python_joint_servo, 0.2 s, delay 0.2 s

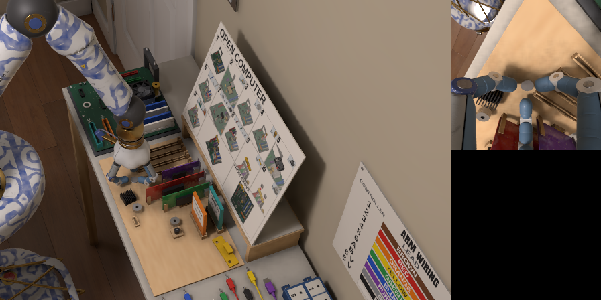R joints -13 34 -22 124 28 27 -40, 433 -41 18, 0 0 -100, 99 14 0, 27, tips 0 -21 133, 19 11 133, -19 11 133. Torso joints 522. Base. Camera 121 -1083 1516, 29 55 -78, 91 -40 6
arm.servo_j([-0.223, 0.592, -0.387, 2.163, 0.492, 0.467, -0.692])
arm.gripper.move(0.027)
arm.move_thumb(0.000, -0.021, 0.133)
arm.move_index(0.019, 0.011, 0.133)
arm.move_middle(-0.019, 0.011, 0.133)
torso.move(0.522)
base.move(0.000, 0.000, 0.000)

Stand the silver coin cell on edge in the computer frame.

arm.servo_j([-0.199, 0.622, -0.358, 2.162, 0.512, 0.434, -0.710])
arm.move_thumb(0.000, -0.022, 0.133)
